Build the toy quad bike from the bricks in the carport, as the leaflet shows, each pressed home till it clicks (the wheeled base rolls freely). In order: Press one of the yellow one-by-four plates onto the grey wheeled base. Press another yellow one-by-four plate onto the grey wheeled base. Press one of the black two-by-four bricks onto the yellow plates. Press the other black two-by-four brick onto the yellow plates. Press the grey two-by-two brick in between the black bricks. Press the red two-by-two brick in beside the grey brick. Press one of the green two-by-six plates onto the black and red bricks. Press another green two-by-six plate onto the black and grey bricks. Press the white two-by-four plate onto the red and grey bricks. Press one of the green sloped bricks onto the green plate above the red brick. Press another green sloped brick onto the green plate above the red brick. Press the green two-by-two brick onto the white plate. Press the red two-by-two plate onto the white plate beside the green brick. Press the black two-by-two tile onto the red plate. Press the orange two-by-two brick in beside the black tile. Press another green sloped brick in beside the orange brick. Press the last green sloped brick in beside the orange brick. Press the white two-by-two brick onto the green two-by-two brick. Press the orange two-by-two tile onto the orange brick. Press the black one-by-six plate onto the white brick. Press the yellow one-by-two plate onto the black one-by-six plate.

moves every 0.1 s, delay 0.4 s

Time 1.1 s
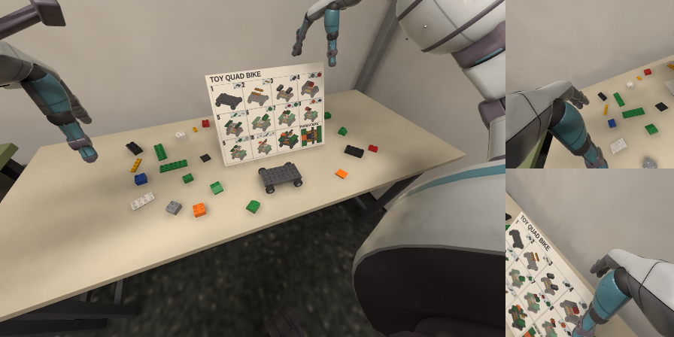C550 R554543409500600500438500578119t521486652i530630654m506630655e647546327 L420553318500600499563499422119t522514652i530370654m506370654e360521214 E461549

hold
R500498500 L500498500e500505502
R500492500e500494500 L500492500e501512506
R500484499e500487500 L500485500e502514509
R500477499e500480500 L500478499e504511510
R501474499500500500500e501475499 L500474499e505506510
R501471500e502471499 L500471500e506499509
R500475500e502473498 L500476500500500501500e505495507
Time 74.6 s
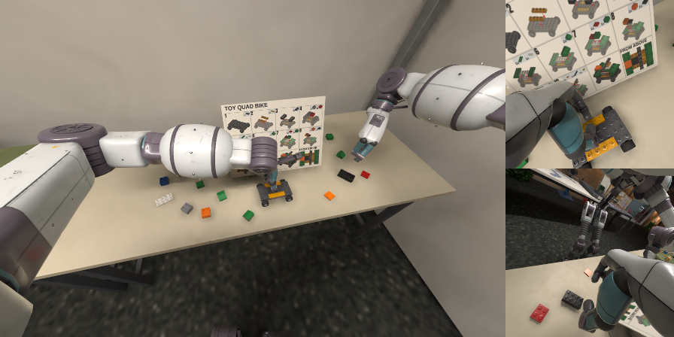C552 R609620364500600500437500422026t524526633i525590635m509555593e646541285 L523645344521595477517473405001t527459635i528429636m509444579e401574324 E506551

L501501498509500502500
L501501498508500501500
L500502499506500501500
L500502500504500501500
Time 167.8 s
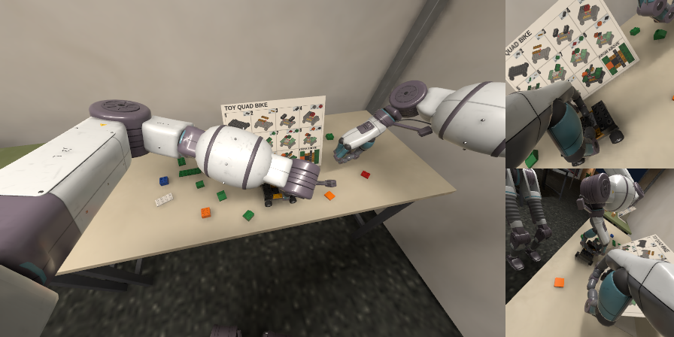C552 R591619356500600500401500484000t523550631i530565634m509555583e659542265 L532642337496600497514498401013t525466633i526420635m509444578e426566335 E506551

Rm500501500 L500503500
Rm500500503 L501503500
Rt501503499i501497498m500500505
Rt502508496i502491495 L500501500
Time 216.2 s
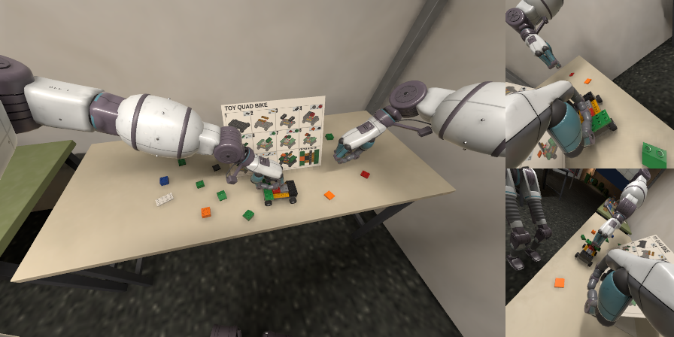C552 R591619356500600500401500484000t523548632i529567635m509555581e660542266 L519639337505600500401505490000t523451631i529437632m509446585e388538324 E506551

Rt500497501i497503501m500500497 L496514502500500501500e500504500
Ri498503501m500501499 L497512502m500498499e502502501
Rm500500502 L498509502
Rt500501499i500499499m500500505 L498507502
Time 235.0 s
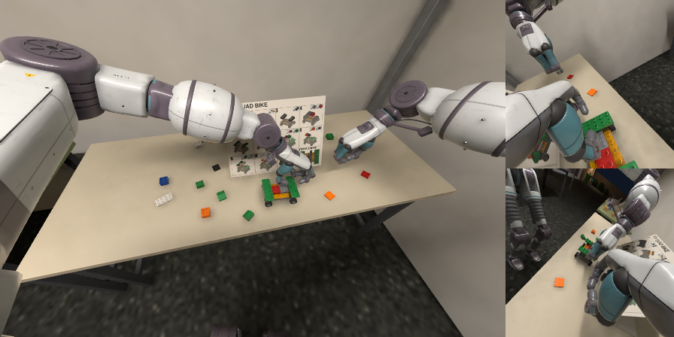C552 R591619356500600500401500484000t523549632i530567635m509555580e659542265 L542636340499599483401497488022t524472634i525412635m509446592e413538335 E506551

Rt500500499i495502501m500500496 Li501505500
Rt500497501i495505502m500500497 L500500500502500499500t500499500i501505500
Ri497503501m500501500 L500500499503500499500t500498500i500505500e501493500
Rm500500503 L500500499504500499500t500497499i500505500
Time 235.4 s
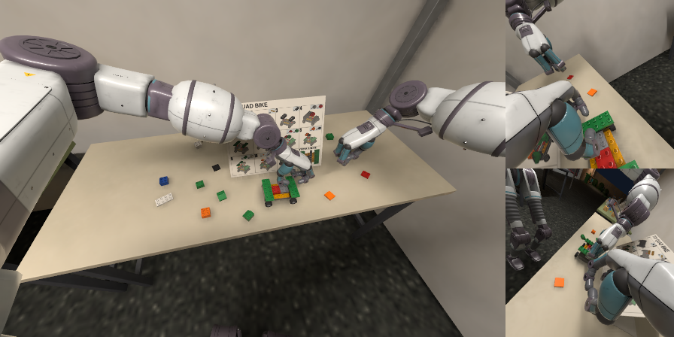C552 R591619356500600500401500484000t523552631i535562633m509555582e659542265 L542636340499599484401498489016t524468634i525416635m509446592e413538334 E506551

Rt500502499i500497498m500500505 L500500499504500499500t500496499i501505500
Rt501508496i501492495 L500500499504500498500t500496500i501505500
Rt502512494i502489493m500500501 L500499499504501498500t500497500i501505500
Rt502508496i501493496m500500496 L500500500504501498500t500497500i500505500
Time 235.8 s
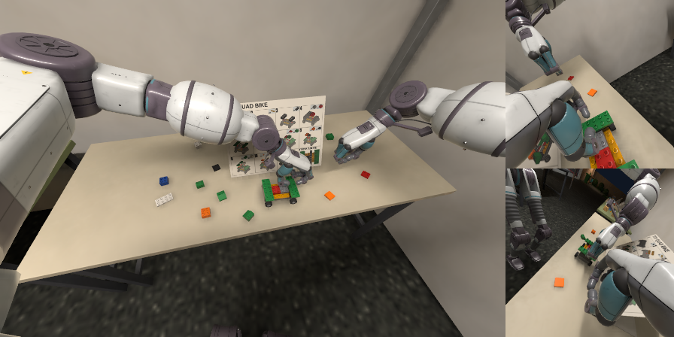C552 R591620356500600500401500484000t523549632i530567635m509555579e660542265 L542637340500599488401499489011t524465634i526422636m509446592e412537334 E506551

Rt501502499i497498500m500500496 L500500499503500499500t500496500i500505500
Rt500497501i495504502m500500497 L499501499503500499500t500496500i501505500
Rt500497501m500501498 L500500499504500499500t500495500i501504500
Ri499502501m500500502 L500501499504500499500t500495500
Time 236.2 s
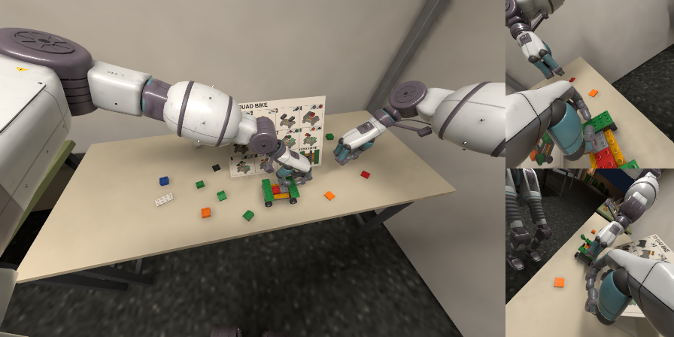C552 R591620356500600500401500484000t523552630i535562632m509555583e659542265 L542637340503600493401502489003t524461633i527429636m509446592e412535334 E506551

Rm500499504 L500500499503501499500t500495500i500501500e497500499
Rt501505498i500495498m500499505 L499502500502501499500t500495500e500499500
Rt502511495i501490494m500500502 L500504500t500495500
Rt502511495i501490494m500501498 L500508499t500499499i500502499
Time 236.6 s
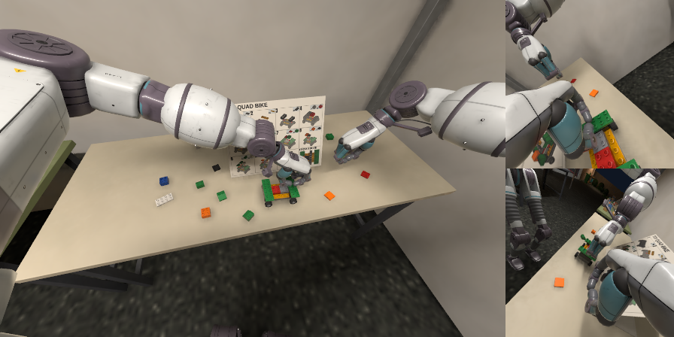C552 R591620356500600500401500484000t522549631i530566634m509556579e659542265 L542637340504600498401504489000t524456634i528434636m509446592e411536334 E506551

Rt502505498i500495497m500500496 L500508500t500498498i500503498m500500498
Rt501500500i497501500m500500496 L499510500t501493496i501508496m500500496
Rt500496501i496504502m500500497 L499512500t502488494i502511494
Rm500501500 L499514500t502487494i502512494m500500496
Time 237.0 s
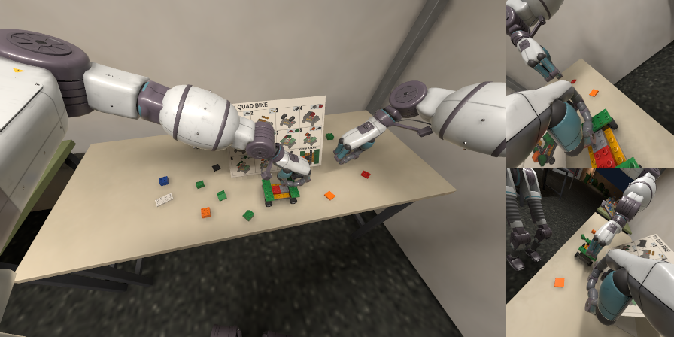C552 R591619355500600500401500484000t523551631i532564633m509555583e659542265 L542637339506600501401506490000t524451634i528434636m509446592e410535334 E506551

Rm500500503 L499517500m500500496
Rt501503499i500497498m500499505 L499517500t502489495m500500496
Rt502509496i501492495m500499504 L498519501m500500496
Rt502512494i500488493m500500501 L498520501m500500496
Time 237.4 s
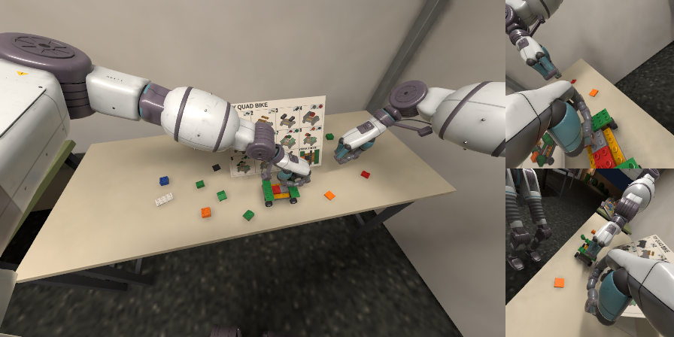C552 R591619356500600500401500484000t523549631i530566635m509555578e660542265 L542639340506600501401506490000t524450632i530437633m509446589e411537334 E506551

Rt502508496i501492496m500500496 Lm500500496
Rt501503499i498498499m500500496 Lm500500497
Rt500498501i495504502m500500496 Lm500499498
Rt500497501i496504502m500501498 L497518501m500499498
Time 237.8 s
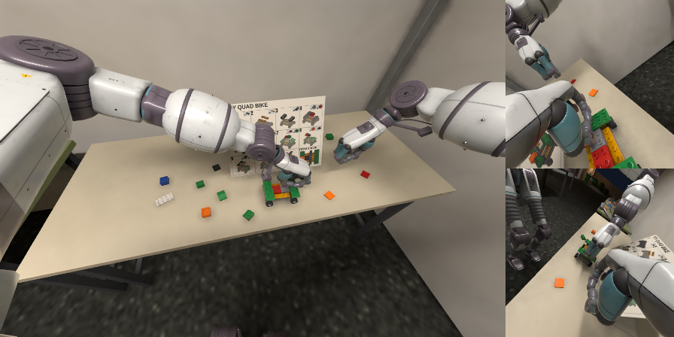C552 R591619356500600501401500484000t523551631i531565633m509554583e660542266 L543639340506600501401506491000t524450631i530437632m509446583e411538335 E506551

Rm500501502 L497515501
Rt500499500m500500505 L497512501
Rt501506498i501494497m500499505 L498509501
Rt502511495i502489494m500500502 L498507501
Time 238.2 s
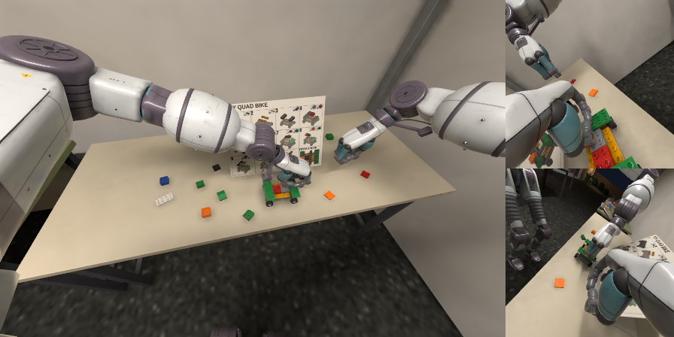C552 R591619356500600500401500484000t523550631i530566634m509555579e660542266 L543639340506600501401506491000t524450630i530437632m509445580e411538335 E506551

Rt502511495i501489494m500501498 L499504501
Rt501505497i498495497m500500496 L499502501
Rt501500500i495502501m500500497 L499500501e501496500
Rt500497501i495505502m500500497 L499499501e501495500
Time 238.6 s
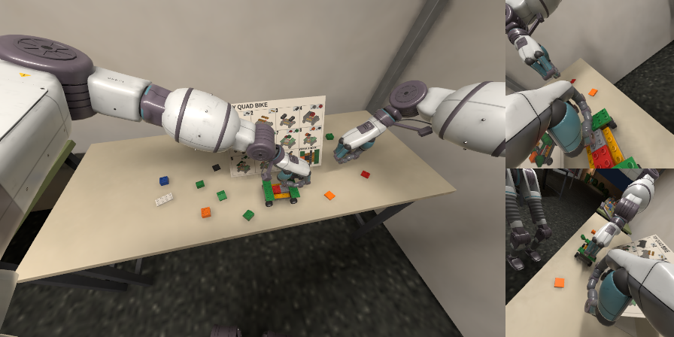C552 R591619356500600500401500484000t523550631i530565634m509555583e660542265 L543639340506600501401506491000t524450631i530437633m509445579e411537334 E506551

Rm500501500 Le501498500
Rm500500503 Li500509495
Rt501502499i501497498m500499505 Lt502488494i500510494
Rt502508496i502491495 Li500510494
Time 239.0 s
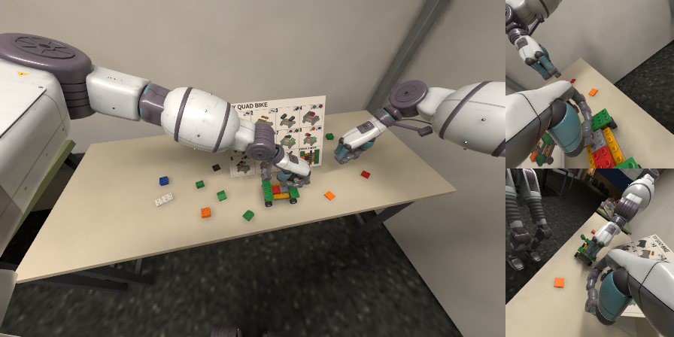C552 R591619356500600500401500484000t523550631i530565634m509555580e660542265 L542639339505600501401505490000t524450632i530438634m509445579e410537334 E506551

Rt503512494i502489493m500500499 Lt502488494
Rt501508496i500493496m500500496 L500499500
Rt500503499i496499500 L500498500
Rt500497501i495504502m500500497 L500496500t503491496i501507496m500499498
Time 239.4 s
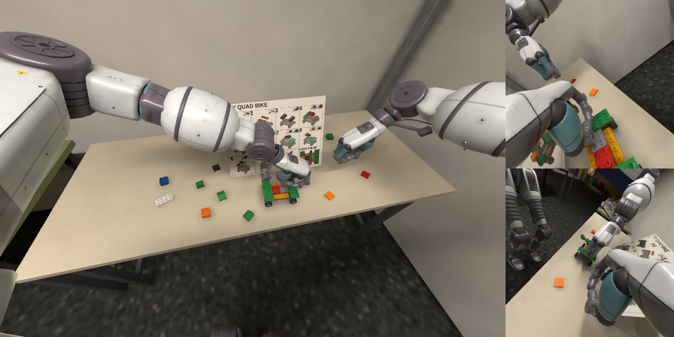C552 R591619356500600500401500484000t523550631i530566634m509555583e659542265 L542639340505600501401505490000t524450632i531438634m509445578e410536334 E506551

Rt501497501i497504501m500501499 L500496500t502495497i500503498m500499497
Rm500501502 Lt501500499i499499500m500499497
Ri499500500m500500504 Lt501501500i500498501m500500501
Rt501505497i501494497m500499505 Lm500501505
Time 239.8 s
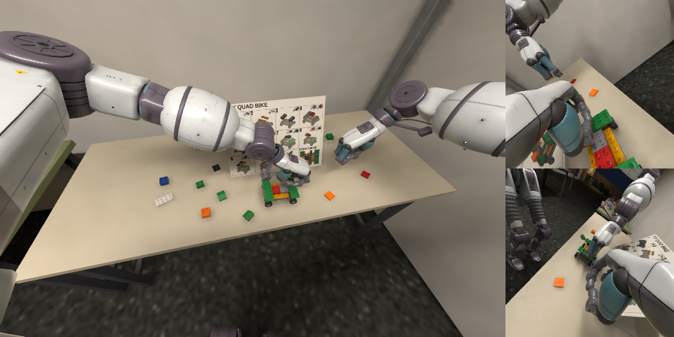C552 R591619356500600500401500484000t522551631i531564634m509555579e659542265 L542638340505600501401506490000t523450632i529437634m509445578e410536334 E506551

Rt502511495i502489495m500500502 Lm500501506
Rt502511495i501489494m500500498 L496492500500499500500t500503500i499496500m500501506
Rt501505498i498495498m500500496 L491481502500497500500t500511500i498486501m500500507
Rt500501500i495502501m500500496 L477478505499491500500t500518501i496479501m500501509
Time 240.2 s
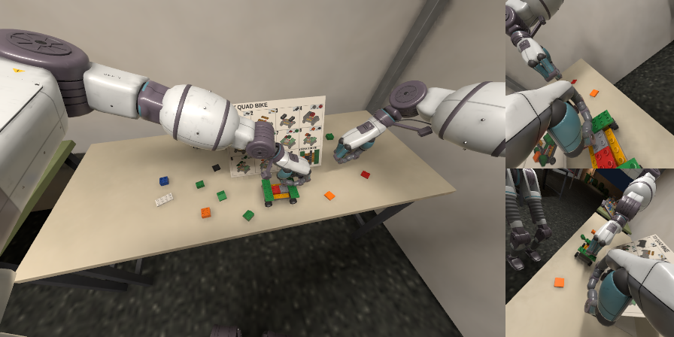C552 R591619356500600500401500484000t523549632i529567634m509555582e659542265 L542637340505600501401506490000t523452632i529435635m509444577e410535334 E506551

Rt500497501i495505502m500500497 L462486507499485501500t500519501i497479500m499501509e461497483
Rm500501500 L451494510499481500500
Rm500500503 L447497511499480500500i499495499
Rt501502499i501497499m500500505 L445500511498479501500e450513470
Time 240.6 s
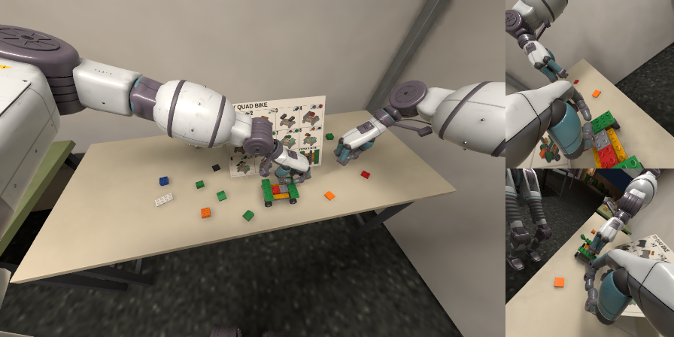C552 R591620356500600500401500484000t523551631i533563634m509555580e659542265 L540632340506600501401506487003t524459633i528426636m509445586e407534333 E506551

Rt501508496i501491495 L446500511499479501500e454509469
Rt502512494i501489493m500500501 L446500511499479501500t501500500i500501500e456509467
Rt501508496i500493495m500500496 L446500511499478501500e459509466
Rt501503499i498498499m500500496 L445500511499478501500e461506465
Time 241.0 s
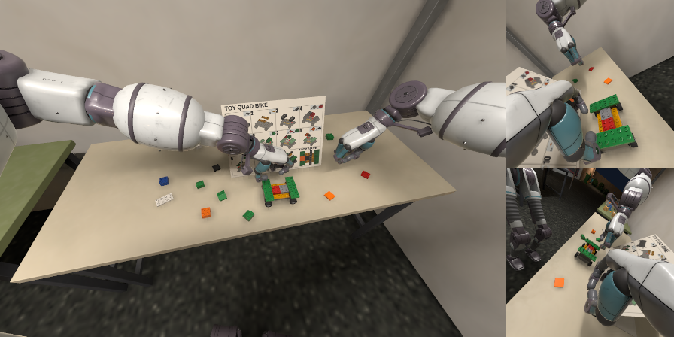C552 R591620356500600500401500484000t523549632i529567635m509555581e660542265 L520630344505600500408505462026t524474634i525409635m508446593e389536324 E506551

Rt500498501i496503502m500500497 L445501509499478501500e465506465
Rt500496501i498503502m500501498 L445501506499478501500e467506464
Rm500500502 L446500503499477501500e468504463
Rt501499500m500499504 L445500499500475502500e472503464
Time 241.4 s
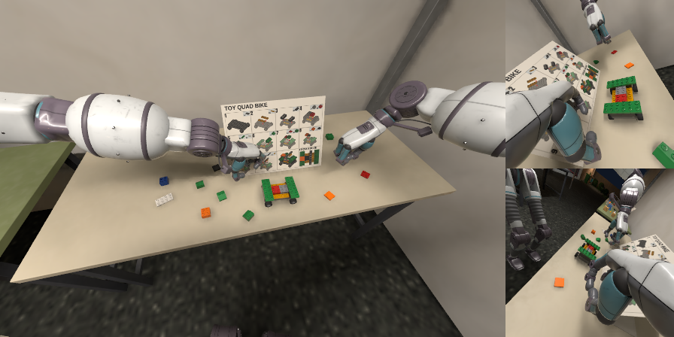C552 R591620356500600500401500484000t523552631i533563633m509555581e659542265 L498629349504600500424503435026t524474634i525410635m508446593e370540310 E506551

Rt502506498i501494497m500499505 L445500494500474502500e474504463
Rt502512495i501489494m500500502 L446501489499473501500e476503463
Rt502511495i501489494m500501498 L447501485499473501500e478502463
Rt501505497i499495497m500500496 L449500480499472502500e480500465
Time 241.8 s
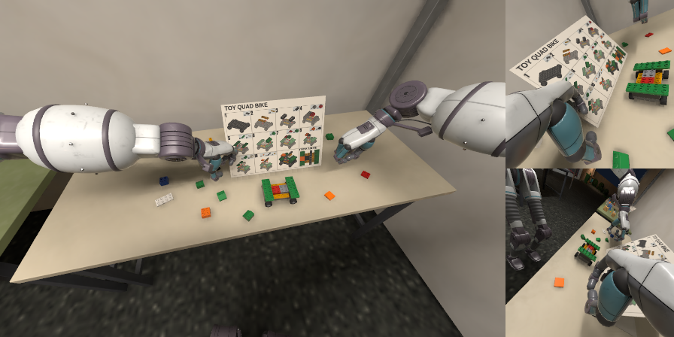C552 R591620356500600500401500484000t522548632i530567635m509555580e659542265 L475629351504600500449502414026t525474634i525410635m508446593e355542295 E506551

Rt501500500i495502501m500500496 L451500476499472502500
Rt500497501i495505502m500500497 L452501474499471502500
Rm500501500 L452502473499471502500
Rm500500503 L452504473499472502500
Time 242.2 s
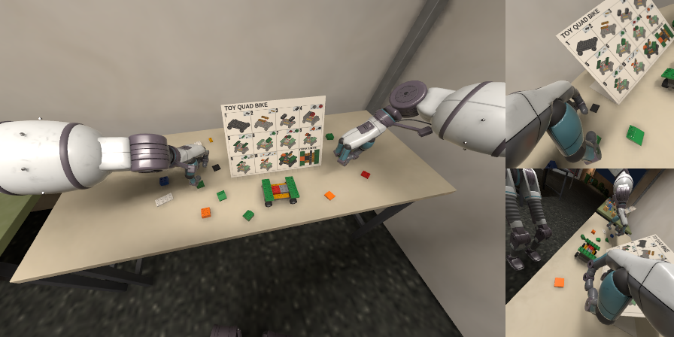C552 R591619356500600500401500484000t523552631i535562633m509555582e660542265 L453629347503600500485501401026t525474634i525410635m508446593e345543279 E506551

Rt500502499i500497498m500499505 L453508473499472502500
Rt502508496i501492495m500499504 L461517477499476501500
Rt502512494i501489493m500500501 L472528484499483501500
Rt502508496i501493496m500500496 L484532491499491502500
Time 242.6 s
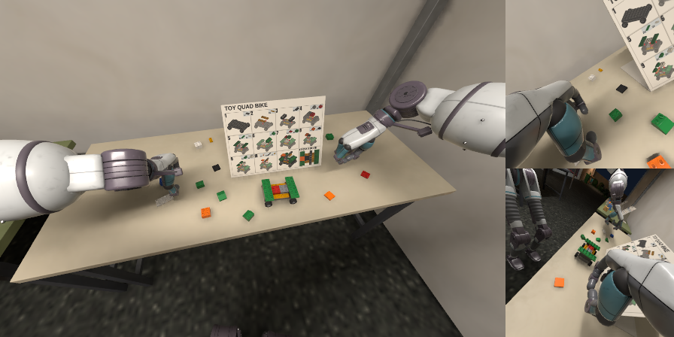C552 R591620356500600500401500484000t523549632i530567635m509556579e659542265 L433630336502600501525500403026t525474634i525410635m508446593e338544264 E506551

Rt500502499i497498499m500500496 L494529497499496502500
Rt500497501i495504502m500500496 L500518500
Rt500497501i496504502m500501498 L501508500
Ri499502501m500501502
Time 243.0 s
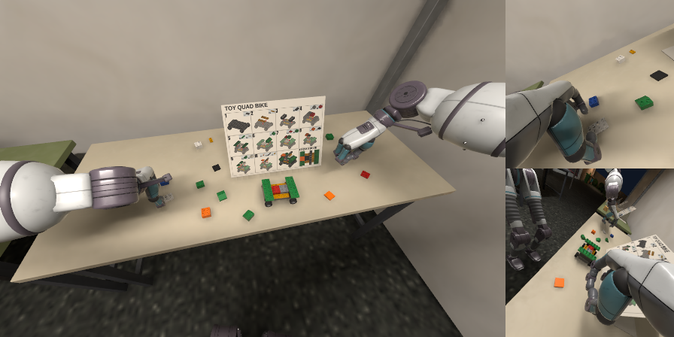C552 R591620356500600500401500484000t523552631i534563633m509555583e660542265 L418638328501600501553500415026t525474634i525410635m508446593e334545255 E506551

Rm500500505
Rt501505498i501494497m500499505
Rt502511495i501489494m500500502 L496506505e500496503
Rt502511495i501489494m500501498 L492513511500501500500e501499503
